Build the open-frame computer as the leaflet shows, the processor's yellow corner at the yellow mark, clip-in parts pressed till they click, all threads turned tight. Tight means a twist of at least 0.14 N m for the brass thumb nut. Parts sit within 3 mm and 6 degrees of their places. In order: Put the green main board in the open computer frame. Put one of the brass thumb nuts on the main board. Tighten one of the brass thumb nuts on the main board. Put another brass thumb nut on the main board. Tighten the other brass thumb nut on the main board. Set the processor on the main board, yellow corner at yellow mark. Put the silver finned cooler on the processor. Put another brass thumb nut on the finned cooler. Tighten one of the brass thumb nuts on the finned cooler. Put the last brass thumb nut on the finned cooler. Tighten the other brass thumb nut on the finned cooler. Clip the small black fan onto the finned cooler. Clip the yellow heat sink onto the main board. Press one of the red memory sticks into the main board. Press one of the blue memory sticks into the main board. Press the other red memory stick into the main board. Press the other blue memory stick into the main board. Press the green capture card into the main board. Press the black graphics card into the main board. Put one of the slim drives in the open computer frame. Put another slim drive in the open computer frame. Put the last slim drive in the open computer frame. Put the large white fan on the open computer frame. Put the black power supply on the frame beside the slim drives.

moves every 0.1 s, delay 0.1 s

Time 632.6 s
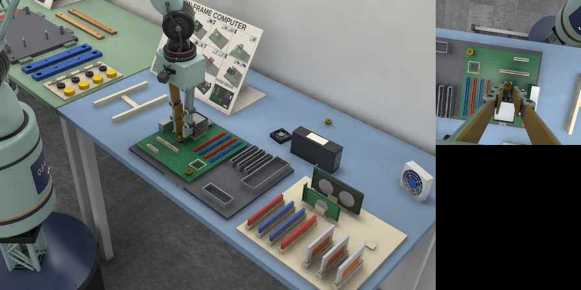C539 R475727558500600500429500571027e419538557

R486500488
R493500489
R501500492
R509500500
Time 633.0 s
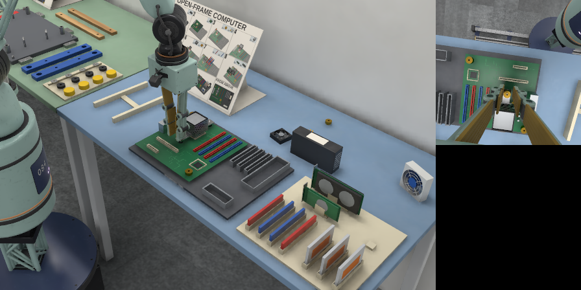C539 R471727554501600500429500571026e417537554

R512501508
R514501511
R513501511
R506500510
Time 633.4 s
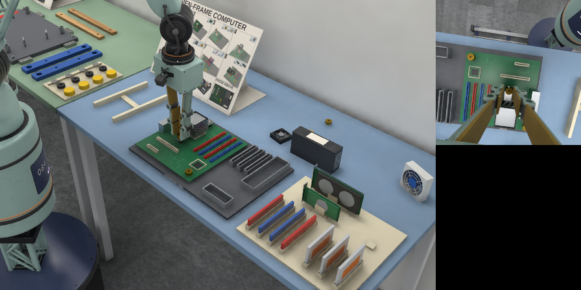C539 R474727556498600500429499571026e419539555

R499500508
R491500501
R488500493
R485500488
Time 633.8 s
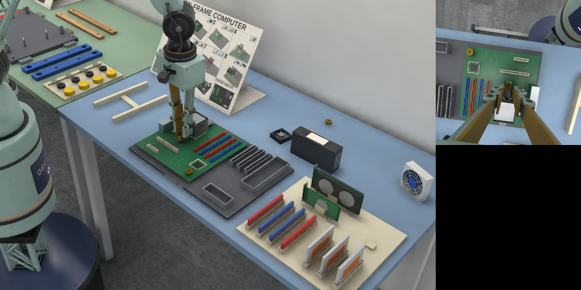C539 R475727558500600500429500571027e419538557

R487500488
R493500489
R502500492
R509501500
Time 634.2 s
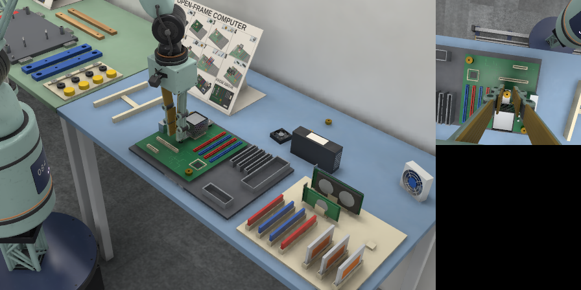C539 R471727554501600500429501571026e417537554

R512501508
R515500511
R513500511
R506500510
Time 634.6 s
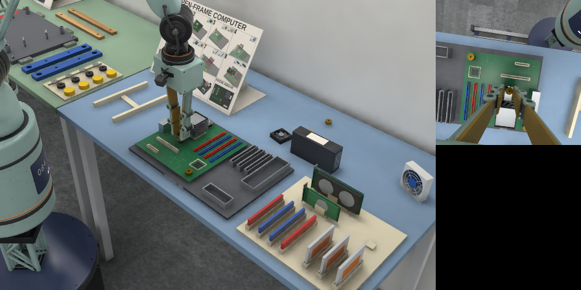C539 R474727556499600500429499571027e419539555

R498500508
R491500501
R489500493
R486500488
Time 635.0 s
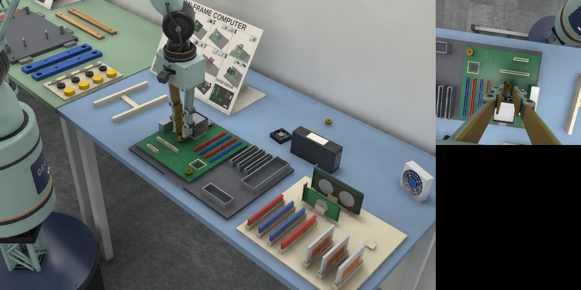C539 R474727558500600500429500571027e419538557

R486500488
R493500489
R501500492
R509500500
